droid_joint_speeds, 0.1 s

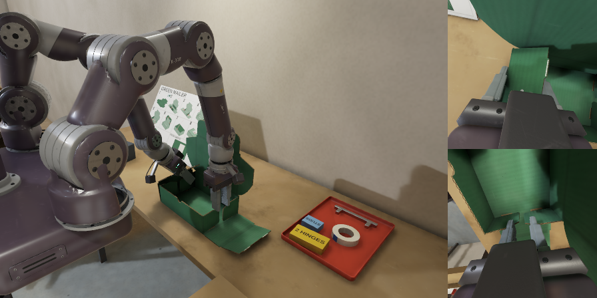R joints -11 37 33 91 -1 18 -78, 437 -119 874, 2 0 -100, 100 -1 2, 29. L joints -22 9 84 72 39 -24 -19, 457 90 874, 60 3 -80, 2 -100 -3, 55. Torso joints 768. Base. Camera -84 -652 1396, 64 65 -41, 72 -70 2

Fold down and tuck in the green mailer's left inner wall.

[-0.01, 0.02, 0.03, 0.01, -0.03, -0.07, 0.04, 0.74, 0.15, -0.32, 0.30, -0.10, -0.63, 0.10, 0.42, 0.19, 0.001, 0.000, 0.000, 0.00]
